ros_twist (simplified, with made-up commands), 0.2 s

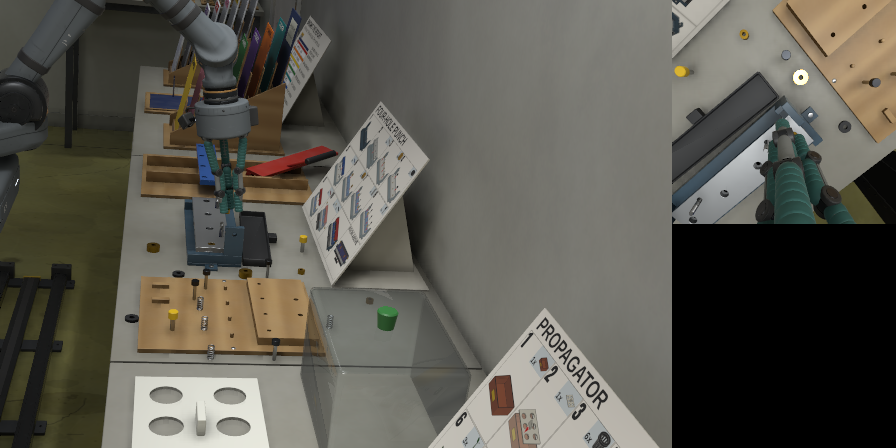R 548 120 110, 16 -9 -98, 3 -100 9, 16. Base. Camera 396 -1597 742, 19 92 -35, 98 -16 12

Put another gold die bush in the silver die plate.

twist: {linear: {x: -0.067, y: 0.213, z: 0.001}, angular: {x: 0.03, y: -0.03, z: 0.59}}
gripper: {position: 0.010}
cmd_vel: {linear: {x: 0.000, y: 0.000}, angular: {z: 0.00}}
